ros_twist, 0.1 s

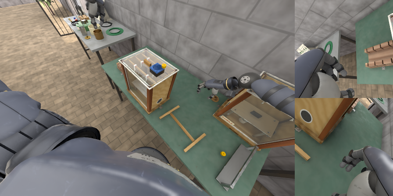R 591 -183 905, 0 0 -100, 44 90 0, 52, tips 15 13 124, 24 80 126, 6 80 126, -10 41 66, -22 39 60. L 549 440 1224, 0 31 -95, -100 0 0, 16, tips 15 -25 124, 16 -68 126, 6 -43 74, -10 -40 66, -21 -39 59. Base. Head 21 56. Camera 116 25 1417, 52 20 -83, 36 -93 0

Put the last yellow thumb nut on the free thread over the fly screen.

right_twist: {linear: {x: -0.114, y: -0.036, z: -0.043}, angular: {x: 0.00, y: -0.01, z: 0.71}}
right_gripper: {position: 0.052}
right_thumb: {thumb_x: 0.000, thumb_y: 0.000, thumb_z: 0.000}
right_index: {index_x: 0.000, index_y: 0.000, index_z: 0.000}
right_middle: {middle_x: 0.000, middle_y: 0.000, middle_z: 0.000}
right_ring: {ring_x: 0.000, ring_y: 0.000, ring_z: 0.000}
right_little: {little_x: 0.000, little_y: 0.000, little_z: 0.000}
left_twist: {linear: {x: 0.000, y: 0.000, z: 0.000}, angular: {x: 0.00, y: 0.00, z: 0.00}}
left_gripper: {position: 0.016}
left_thumb: {thumb_x: 0.000, thumb_y: 0.000, thumb_z: 0.000}
left_index: {index_x: 0.000, index_y: 0.000, index_z: 0.000}
left_middle: {middle_x: 0.000, middle_y: 0.000, middle_z: 0.000}
left_ring: {ring_x: 0.000, ring_y: 0.000, ring_z: 0.000}
left_little: {little_x: 0.000, little_y: 0.000, little_z: 0.000}
cmd_vel: {linear: {x: 0.000, y: 0.000}, angular: {z: 0.00}}
head: {pan: 0.00, tilt: 0.00}
